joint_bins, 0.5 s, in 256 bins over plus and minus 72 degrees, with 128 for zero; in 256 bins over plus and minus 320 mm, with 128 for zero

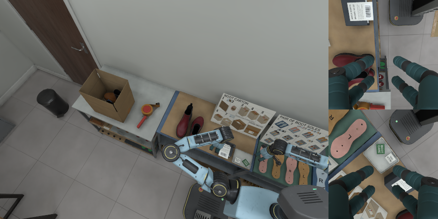R joints 101 23 -111 107 95 -71 -60, 404 -41 296, 0 -1 -100, -78 63 0, 29, tips 18 -22 131, 19 22 131, -19 22 131, -19 -22 131. L joints 130 86 -121 141 99 -93 51, 316 278 393, 0 0 -100, -100 5 0, 29, tips 18 23 131, 19 -22 131, -19 -23 131, -19 22 131. Torso joints 936. Base. Camera -77 458 1482, 41 18 -89, 39 -92 0

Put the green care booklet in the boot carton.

105 120 112 108 109 148 126 66 128 128 128 128 128 128 128 128 128 128 128 128 131 128 126 128 128 128 128 65 128 128 128 128 128 128 128 128 128 128 128 128 128 128 128 128
